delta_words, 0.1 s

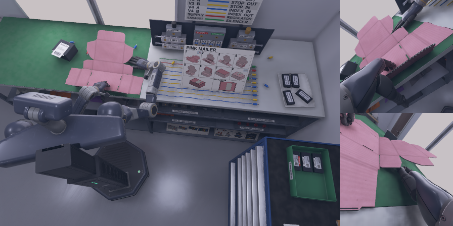R -240 1333 900, -29 94 18, -79 -34 51, 29, tips 55 104 74, 27 144 97, 4 153 102, -18 145 98, -39 120 89. L -448 1273 674, 0 100 0, -18 0 -98, 96, tips 15 12 123, 21 -106 124, 4 -106 126, -13 -107 122, -28 -104 102. Base. Camera 2140, -1 92 38, 100 1 0

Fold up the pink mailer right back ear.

R left 40 down 1 away 9 ccw 2 open 1t500500500i500500500m500500500r500500500l499503497 L down 16 near 1 tipnear 4 tipleft 1 close 1t500499500i500500500m502490500r500500500 B500500500
